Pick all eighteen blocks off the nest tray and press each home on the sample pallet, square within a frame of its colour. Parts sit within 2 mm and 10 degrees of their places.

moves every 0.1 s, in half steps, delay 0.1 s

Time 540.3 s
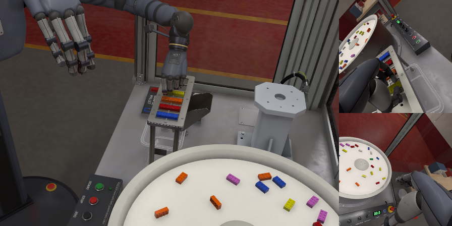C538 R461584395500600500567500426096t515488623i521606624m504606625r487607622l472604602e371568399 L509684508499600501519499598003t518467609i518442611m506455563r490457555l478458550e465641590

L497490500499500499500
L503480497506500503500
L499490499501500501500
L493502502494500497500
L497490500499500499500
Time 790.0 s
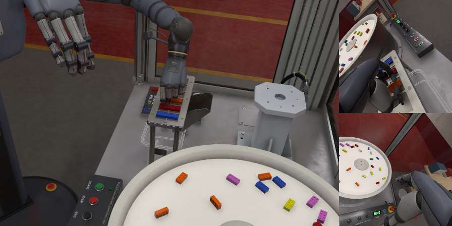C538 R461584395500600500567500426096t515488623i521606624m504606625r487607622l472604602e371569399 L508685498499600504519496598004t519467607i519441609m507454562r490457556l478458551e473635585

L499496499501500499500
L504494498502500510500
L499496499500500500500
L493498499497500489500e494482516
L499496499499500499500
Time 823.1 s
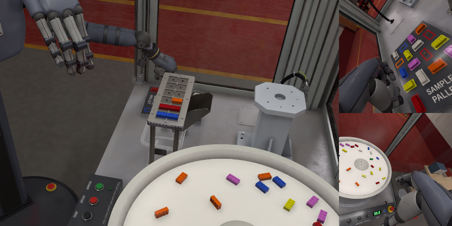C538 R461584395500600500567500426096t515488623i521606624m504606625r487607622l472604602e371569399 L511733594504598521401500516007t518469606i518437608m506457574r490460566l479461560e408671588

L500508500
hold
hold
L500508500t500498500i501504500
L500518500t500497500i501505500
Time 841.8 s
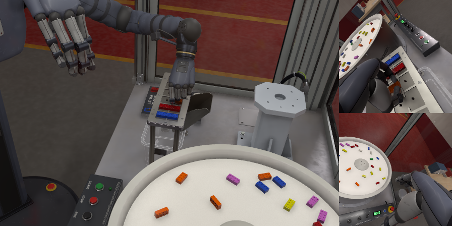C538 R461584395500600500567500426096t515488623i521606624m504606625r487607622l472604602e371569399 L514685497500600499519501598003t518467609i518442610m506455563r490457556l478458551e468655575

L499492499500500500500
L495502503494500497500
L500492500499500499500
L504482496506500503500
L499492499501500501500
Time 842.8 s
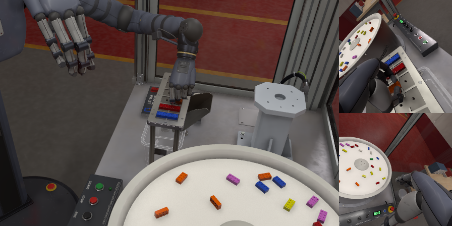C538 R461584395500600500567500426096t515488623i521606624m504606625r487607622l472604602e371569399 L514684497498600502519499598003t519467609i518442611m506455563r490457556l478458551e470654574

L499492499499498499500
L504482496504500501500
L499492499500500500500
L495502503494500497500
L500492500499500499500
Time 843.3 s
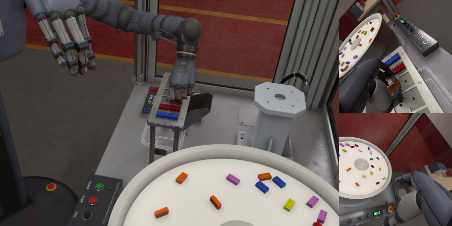C538 R461584395500600500567500426096t515488623i521606624m504606625r487607622l472604602e371569399 L514684497500600500519500598003t518467609i518442611m506455563r490457556l478458551e469654574

L504482496506500503500
L499492499501500501500
L495502503494500497500
L499492499499500499500
L504482496504500501500
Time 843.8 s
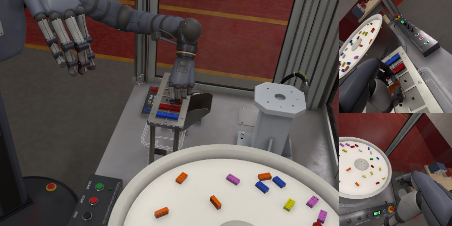C538 R461584395500600500567500426096t515488623i521606624m504606625r487607622l472604602e371569399 L514685497500600499519501598004t518467608i518442610m506455563r490457556l478458551e469654575

L499492499501500499500
L495502503496498496500
L500492500499500499500
L504482496504500501500
L499492499500500500500
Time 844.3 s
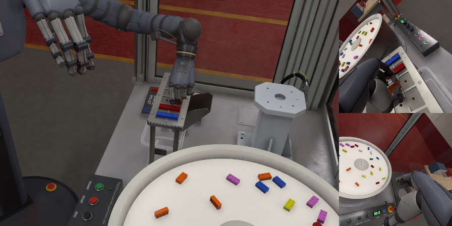C538 R461584395500600500567500426096t515488623i521606624m504606625r487607622l472604602e371569399 L514684497499600501519499598004t519467609i518442610m506455563r490457556l478458551e469654575

L495502503494500497500
L500492500499500499500
L504482496506500503500
L499492499501500501500
L495502503494498497500
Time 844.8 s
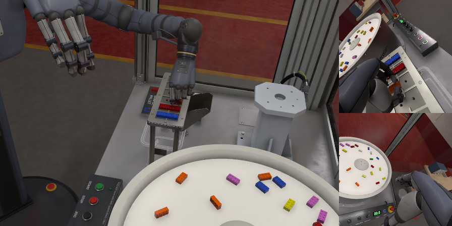C538 R461584395500600500567500426096t515488623i521606624m504606625r487607622l472604602e371569399 L514684497498600502519498598004t519467609i518442610m506455563r490457556l478458551e470654574

L499492499499498499500
L504482496504500501500
L499492499500500500500
L495502503494500497500
L500492500499500499500
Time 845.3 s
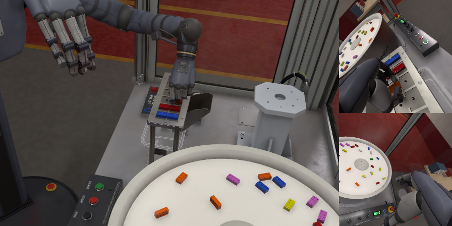C538 R461584395500600500567500426096t515488623i521606624m504606625r487607622l472604602e371569399 L514684497499600500518500598003t518467609i518442610m506455563r490457556l478458551e469654575

L504482496504500501500
L499492499501500499500
L495502503496500496500
L500492500499500499500
L504482496503500503500
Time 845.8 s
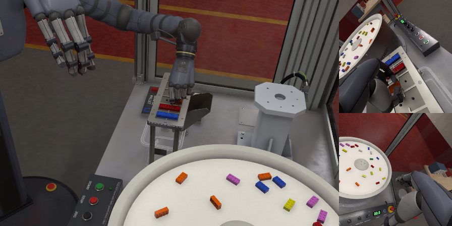C538 R461584395500600500567500426096t515488623i521606624m504606625r487607622l472604602e371569399 L514684497500600499519501598003t518467609i518442610m506455563r490457556l478458551e469654575

L499492499
L495502503494498497500
L499492499499500499500
L504482496504500501500t502477484i505521483
L499492499500500500500t502476483i505522482
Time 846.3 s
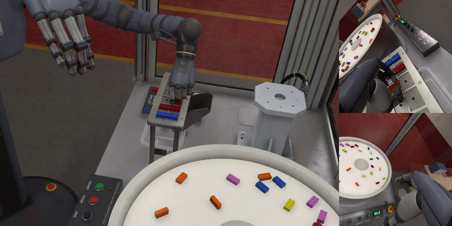C538 R461584395500600500567500426096t515488623i521606624m504606625r487607622l472604602e371569399 L514684497499600501519499598004t519467609i518442611m506455563r490457556l478458551e469654575

L495502503t502475482
L497492500
L503482497504500501500
L499492499501500501500
L493502502496500496500
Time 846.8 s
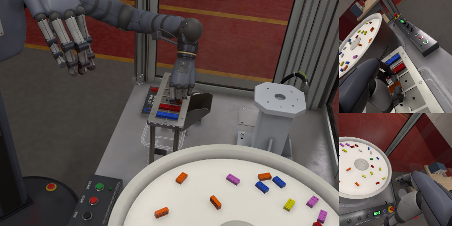C538 R461584395500600500567500426096t515488623i521606624m504606625r487607622l472604602e371569399 L515684497498600502519499598003t519467609i519442611m506455563r490457556l478458551e470653575

L497492500499500499500
L503482497504500501500
L499492499501500501500
L493502502494500497500
L497492500499500499500
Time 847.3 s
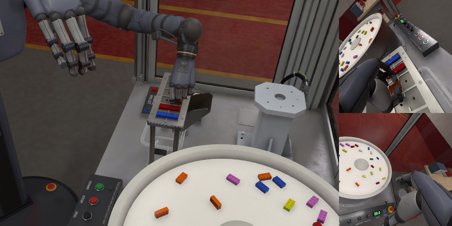C538 R461584395500600500567500426096t515488623i521606624m504606625r487607622l472604602e371569399 L514684497499600500519500598003t519466609i519442611m506455563r490457556l478458551e470653575

L504480496506500503500
L503484497504500501500
L499492499497500497500
L499494499
hold
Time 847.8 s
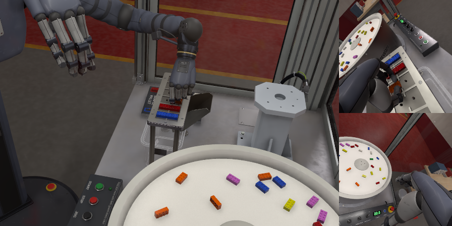C538 R461584395500600500567500426096t515488623i521606624m504606625r487607622l472604602e371569399 L515684497499600501519499598003t519466609i519442611m506455563r490457556l478458551e470653575

hold
hold
L494500500499500499500
L493504502497500497500
L499492499500500500500
L504480496506500503500
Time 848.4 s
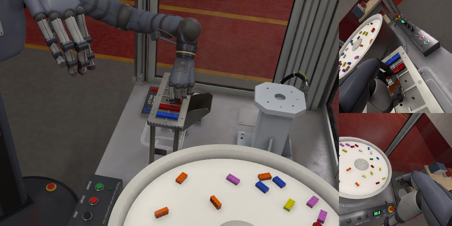C538 R461584395500600500567500426096t515488623i521606624m504606625r487607622l472604602e371569399 L514684497500600499519501598003t519466608i519441611m506455563r490457556l478458551e469654576

L499492499501500501500e506490503
L493502502494500497500
L499492499499500499500
L503480494504500501500
L499492499500500500500
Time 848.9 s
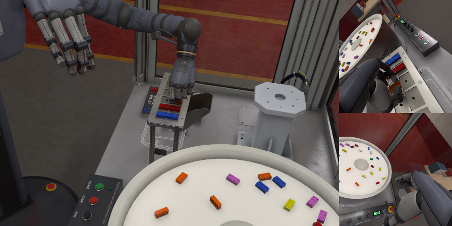C538 R461584395500600500567500426096t515488623i521606624m504606625r487607622l472604602e371569399 L514684497499600501519499598003t519466609i519442611m506455563r490457556l478458551e469652576

L493502502494500497500
L499492499499500499500
L503480494504500501500
L499492499
L493502502496500496500
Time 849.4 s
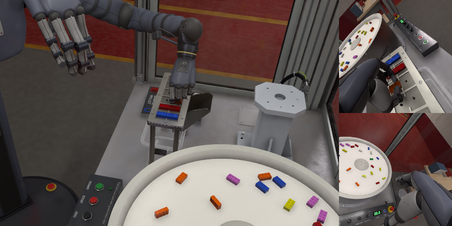C538 R461584395500600500567500426096t515488623i521606624m504606625r487607622l472604602e371569399 L515684497498600501519499598003t519466609i519442611m506455563r490457556l478458551e470652575

L499492499499500499500
L503480494504500501500
L499492499500500500500
L493502502494500497500
L499492499499500499500
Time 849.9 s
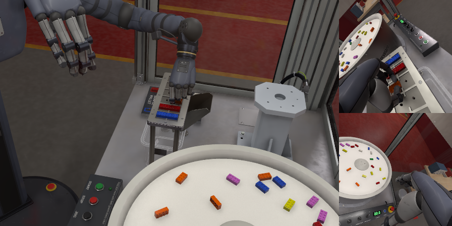C538 R461584395500600500567500426096t515488623i521606624m504606625r487607622l472604602e371569399 L514684497500600500519500598003t519466608i519441611m506455563r490457556l478458551e470652576

L503480494506500503500
L499492499501500501500
L493502502494500497500
L497492500497500497500
L503480494504500501500
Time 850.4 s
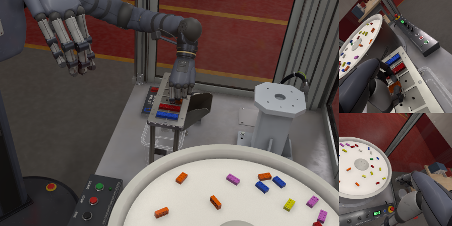C538 R461584395500600500567500426096t515488623i521606624m504606625r487607622l472604602e371569399 L514684497500600499519501598003t519466608i518441611m506455563r490457556l478458551e469652576

L497492497503500500500
L493502502496500496500
L499492499499500499500
L503480494504500501500
L499492499501500501500
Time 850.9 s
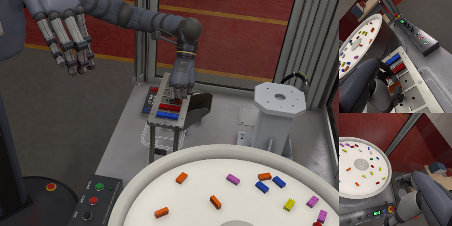C538 R461584395500600500567500426096t515488623i521606624m504606625r487607622l472604602e371569399 L514684497499600501519499598003t519466609i519442611m506455563r490457556l478458551e470652576

L493502502494500497500
L499492499499500499500
L503482494504500501500
L499492499500500500500
L493502502494498497500
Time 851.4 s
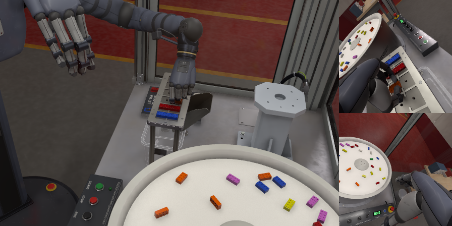C538 R461584395500600500567500426096t515488623i521606624m504606625r487607622l472604602e371569399 L515684497499600502519499598003t519466609i519442611m506455563r490457556l478458551e470652575

L499492499499500499500
L503480494506500503500
L499492499501500501500
L493504502494500497500
L497492500499500499500
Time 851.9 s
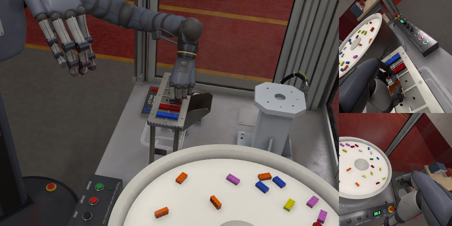C538 R461584395500600500567500426096t515488623i521606624m504606625r487607622l472604602e371569399 L514684497499600500519500598003t519466609i519441611m506455563r490457556l478458551e470652576

L503480494504500501500
L497492497500500500500
L493502502496500496500
L499492499499500499500
L503482494506500503500
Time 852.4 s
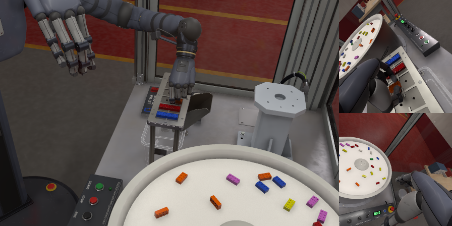C538 R461584395500600500567500426096t515488623i521606624m504606625r487607622l472604602e371569399 L514684497500600499519501598003t519466608i519441611m506455563r490457556l478458551e469652577

L499492499501500501500
L493502502494500497500
L497492500499500499500e500494506
L503482494504500501500e517482496
L499492499500500500500e504492501
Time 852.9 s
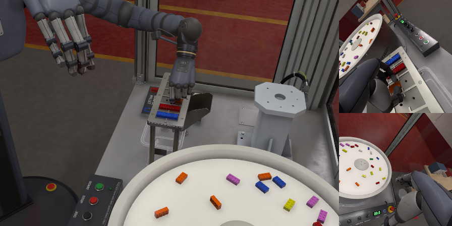C538 R461584395500600500567500426096t515488623i521606624m504606625r487607622l472604602e371569399 L514684497499600501519499598003t519466609i519442611m506455563r490457556l478458551e470651576

L493502502494500497500
L499492499500500497500
L503482494504500501500
L499492499500500500500
L493504502494500497500
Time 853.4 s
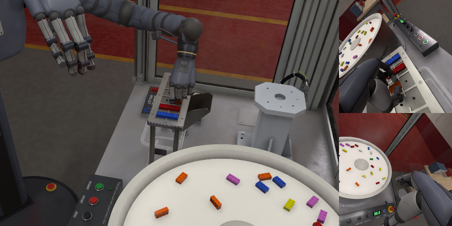C538 R461584395500600500567500426096t515488623i521606624m504606625r487607622l472604602e371569399 L515684497498600501519499598003t519466609i519442611m506455563r490457556l478458551e471650576

L499492499499500499500
L503480494506500503500
L499492499503500500500
L493504502496500496500
L497492500499500499500
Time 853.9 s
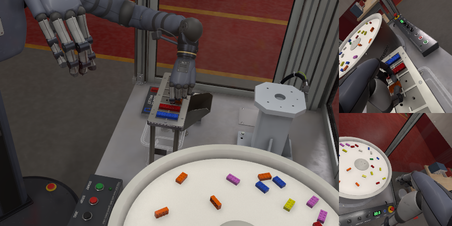C538 R461584395500600500567500426096t515488623i521606624m504606625r487607622l472604602e371569399 L514684497499600500519500598003t519466609i519442611m506455563r490457556l478458551e471650577

L504482496504500501500
L499492499501500501500
L493502502494498497500
L499492499499500499500
L503482494504500501500
